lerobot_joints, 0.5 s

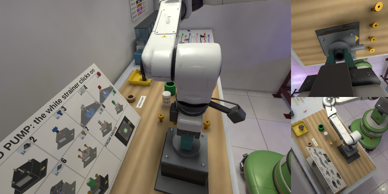R joints 25 88 -106 112 -98 76 -88, 664 197 142, 0 0 -100, -7 -100 0, 31. Torso joints 451. Base. Camera 691 446 494, 23 -74 -63, -97 -21 -10
{"j1.pos": 24.7, "j2.pos": 88.1, "j3.pos": -105.7, "j4.pos": 111.8, "j5.pos": -97.8, "j6.pos": 76.3, "j7.pos": -87.5, "grip.pos": 33, "t1.pos": 450.9, "forward.pos": 0.0, "left.pos": 0.0, "turn_left.pos": 0.0}

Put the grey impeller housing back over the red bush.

{"j1.pos": 24.5, "j2.pos": 87.6, "j3.pos": -106.2, "j4.pos": 111.3, "j5.pos": -98.4, "j6.pos": 75.9, "j7.pos": -87.8, "grip.pos": 51, "t1.pos": 450.9, "forward.pos": 0.0, "left.pos": 0.0, "turn_left.pos": 0.0}
